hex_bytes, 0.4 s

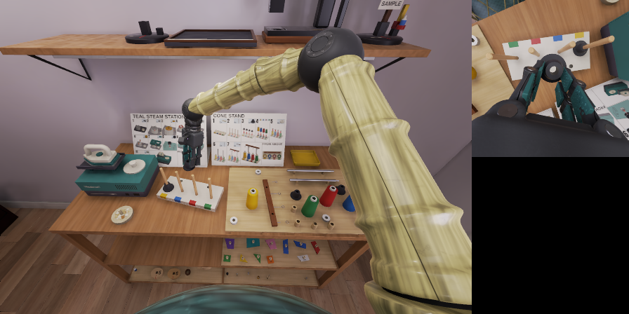R -198 545 599, -15 97 -19, -77 0 64, 32. Base. Camera 743, 0 66 75, 100 0 0

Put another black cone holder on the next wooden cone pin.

8A283C7D9800800800D03800800800
